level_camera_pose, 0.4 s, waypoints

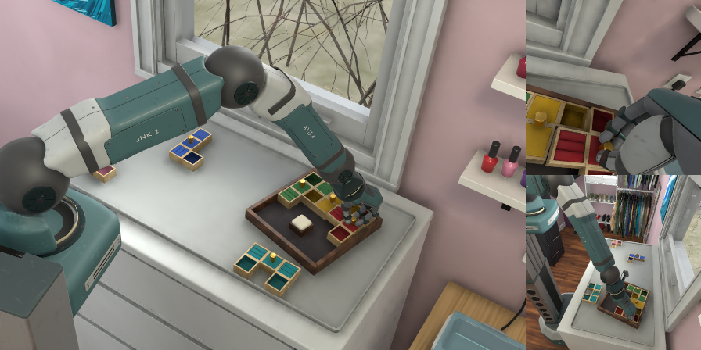R 270 1163 1102, -16 98 8, 95 13 29, 6, tips 15 38 123, 24 59 125, 6 58 125. Base. Camera 1222, 4 69 73, 100 -6 0
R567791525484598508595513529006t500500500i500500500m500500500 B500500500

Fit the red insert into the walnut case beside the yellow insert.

R568792526485599508595513528000t500506498i499496499m500496499
